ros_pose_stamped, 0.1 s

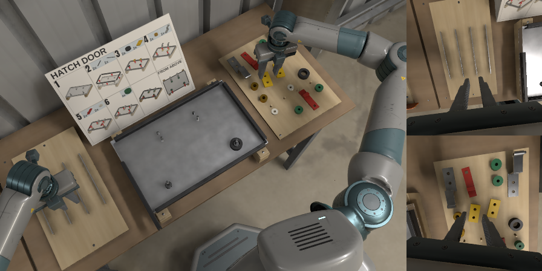R 598 -410 49, 0 0 -100, -28 -96 0, 45. L 518 370 137, 0 0 -100, 0 -100 0, 26. Base. Camera 139 155 1169, 31 -20 -93, -53 -85 0
right_pose: {position: {x: 0.5979, y: -0.4096, z: 0.0494}, orientation: {x: -0.990, y: 0.142, z: -0.002, w: 0.001}}
right_gripper: {position: 0.0446}
left_pose: {position: {x: 0.5184, y: 0.3696, z: 0.1365}, orientation: {x: 1.000, y: 0.001, z: 0.001, w: 0.001}}
left_gripper: {position: 0.0258}
base: {forward: 0.0000, left: 0.0000, turn_left: 0.000}

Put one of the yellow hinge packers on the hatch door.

right_pose: {position: {x: 0.5975, y: -0.4099, z: 0.0415}, orientation: {x: -0.990, y: 0.142, z: -0.002, w: 0.001}}
left_pose: {position: {x: 0.5185, y: 0.3696, z: 0.1365}, orientation: {x: 1.000, y: 0.001, z: 0.001, w: 0.001}}
base: {forward: 0.0000, left: -0.0001, turn_left: 0.000}
